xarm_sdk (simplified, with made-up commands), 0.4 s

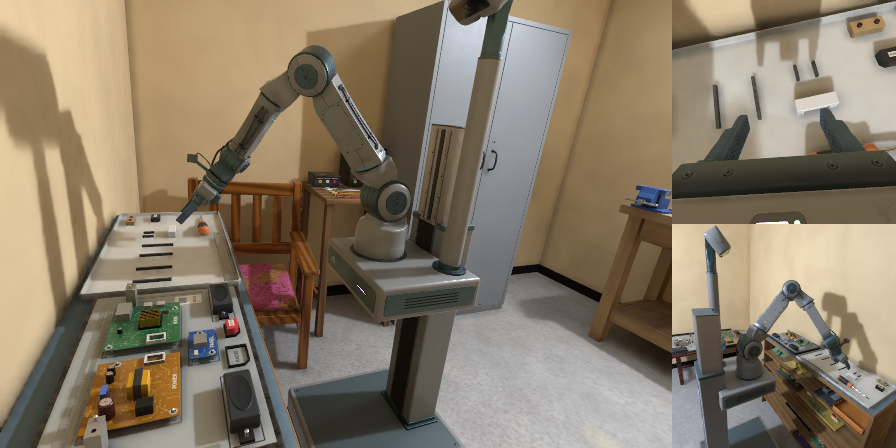R 583 -243 84, 64 -9 -76, -13 -99 0, 81. Base. Camera 574 871 417, -38 -88 -30, -93 37 9
arm.set_servo_cartesian([583.2, -243.1, 84.3, -180.0, -40.1, -7.7])
arm.set_gripper_position(624)
base.move(0.0, 0.0, 0.0)

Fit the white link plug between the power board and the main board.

arm.set_servo_cartesian([583.3, -296.2, 77.3, -180.2, -40.4, 0.0])
